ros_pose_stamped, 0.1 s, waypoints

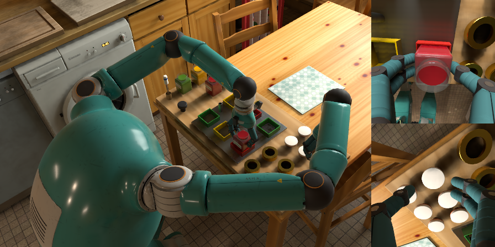R 600 -322 821, 0 0 -100, -87 50 0, 57, tips 0 -38 146, 12 36 146, -12 36 146. L 459 -102 818, 0 1 -100, 0 -100 -1, 49, tips 0 33 146, 12 -33 146, -12 -33 146. Base. Camera -91 -668 1747, 35 60 -73, 79 -60 -11
right_pose: {position: {x: 0.6002, y: -0.3216, z: 0.8209}, orientation: {x: 0.499, y: -0.866, z: 0.000, w: 0.001}}
right_gripper: {position: 0.0571}
right_thumb: {thumb_x: 0.0000, thumb_y: -0.0379, thumb_z: 0.1456}
right_index: {index_x: 0.0115, index_y: 0.0363, index_z: 0.1465}
right_middle: {middle_x: -0.0115, middle_y: 0.0363, middle_z: 0.1465}
left_pose: {position: {x: 0.4586, y: -0.1019, z: 0.8184}, orientation: {x: -1.000, y: -0.002, z: 0.000, w: 0.006}}
left_gripper: {position: 0.0486}
left_thumb: {thumb_x: 0.0000, thumb_y: 0.0329, thumb_z: 0.1457}
left_index: {index_x: 0.0115, index_y: -0.0327, index_z: 0.1463}
left_middle: {middle_x: -0.0115, middle_y: -0.0328, middle_z: 0.1463}
base: {forward: 0.0000, left: 0.0000, turn_left: 0.000}

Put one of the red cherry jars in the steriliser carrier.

right_pose: {position: {x: 0.6001, y: -0.3210, z: 0.8209}, orientation: {x: 0.494, y: -0.869, z: -0.001, w: 0.000}}
right_thumb: {thumb_x: 0.0000, thumb_y: -0.0377, thumb_z: 0.1453}
right_index: {index_x: 0.0115, index_y: 0.0366, index_z: 0.1465}
right_middle: {middle_x: -0.0115, middle_y: 0.0366, middle_z: 0.1465}
left_pose: {position: {x: 0.4586, y: -0.1020, z: 0.8236}, orientation: {x: -1.000, y: -0.002, z: 0.006, w: 0.006}}
left_gripper: {position: 0.0626}
left_thumb: {thumb_x: 0.0000, thumb_y: 0.0418, thumb_z: 0.1456}
left_index: {index_x: 0.0115, index_y: -0.0418, index_z: 0.1463}
left_middle: {middle_x: -0.0115, middle_y: -0.0419, middle_z: 0.1463}
base: {forward: 0.0003, left: 0.0000, turn_left: 0.000}
